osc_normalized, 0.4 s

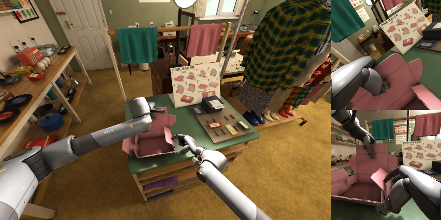R 481 -97 860, 25 69 -68, 95 -5 30, 41, tips 17 6 123, 27 85 125, 6 44 75, -13 40 66. L 615 8 957, 8 -14 -99, -99 7 -9, 0, tips 17 -37 122, 24 -52 124, 6 -49 123, -13 -47 121. Base. Head -6 43. Camera 131 -8 1455, 73 -7 -68, -10 -100 0

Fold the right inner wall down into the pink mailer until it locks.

[0.131, 0.095, -0.033, 0.006, 0.211, 0.126, 0.41, -0.002, 0.054, -0.001, -0.009, -0.065, -0.001, 0.000, -0.003, -0.023, 0.000, 0.001, -0.017, -0.205, -0.022, 0.023, 0.009, -0.141, 0.000, 1.00, 0.000, 0.000, 0.000, 0.000, 0.000, 0.000, 0.000, 0.000, 0.000, 0.000, 0.000, 0.000, 0.000, 0.000, -0.001, 0.000, 0.000]
